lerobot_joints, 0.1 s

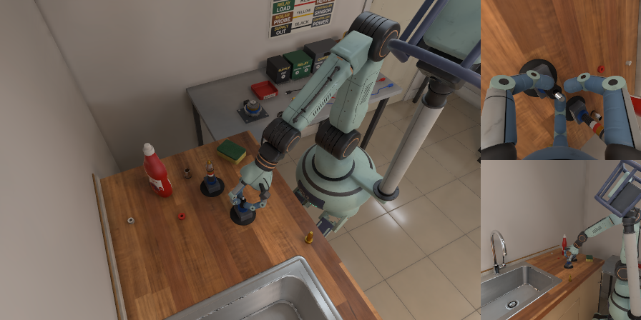R joints -1 -17 131 -9 23 71, 403 -6 76, 54 -5 -84, 38 -88 29, 19, tips 0 -20 132, 12 7 130, -18 9 133. Torso joints 143. Base. Camera 693 372 834, -40 -51 -76, -79 62 0
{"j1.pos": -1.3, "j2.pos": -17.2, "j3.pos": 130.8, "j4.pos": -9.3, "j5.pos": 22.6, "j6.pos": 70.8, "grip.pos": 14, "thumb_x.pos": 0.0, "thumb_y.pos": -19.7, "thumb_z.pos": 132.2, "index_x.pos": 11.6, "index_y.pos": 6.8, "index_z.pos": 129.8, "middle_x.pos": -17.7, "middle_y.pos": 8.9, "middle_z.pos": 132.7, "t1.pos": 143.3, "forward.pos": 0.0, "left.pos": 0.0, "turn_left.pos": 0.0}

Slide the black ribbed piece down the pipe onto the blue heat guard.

{"j1.pos": -1.3, "j2.pos": -16.6, "j3.pos": 131.5, "j4.pos": -9.9, "j5.pos": 21.2, "j6.pos": 71.3, "grip.pos": 3, "thumb_x.pos": 0.0, "thumb_y.pos": -16.1, "thumb_z.pos": 130.1, "index_x.pos": 12.0, "index_y.pos": 6.5, "index_z.pos": 129.8, "middle_x.pos": -13.3, "middle_y.pos": 3.3, "middle_z.pos": 129.4, "t1.pos": 143.3, "forward.pos": -0.1, "left.pos": -0.1, "turn_left.pos": 0.0}
